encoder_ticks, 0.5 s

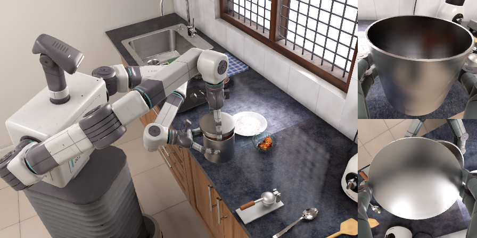R joints 130 -12 -99 57 121 -93 -44, 597 152 258, 0 0 -100, -37 93 0, 119, tips 0 -73 146, 12 63 147, -12 63 147. L joints 88 45 -109 134 -5 -111 -154, 569 186 129, 89 36 -27, 40 -91 9, 108, tips 0 63 147, 12 -62 148, -12 -61 148. Torso joints 188. Camera 868 -697 995, -35 71 -62, 93 35 -12
3526,1911,924,2693,3424,985,1544,119,0,-73,146,12,63,147,-12,63,147,3047,2556,812,3571,1995,790,292,108,0,63,147,12,-62,148,-12,-61,148,188

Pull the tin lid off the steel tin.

3552,1941,950,2582,3414,885,1436,104,0,-30,151,12,27,147,-12,27,147,3013,2583,949,3494,2051,888,496,93,0,22,146,12,-29,148,-12,-29,149,189
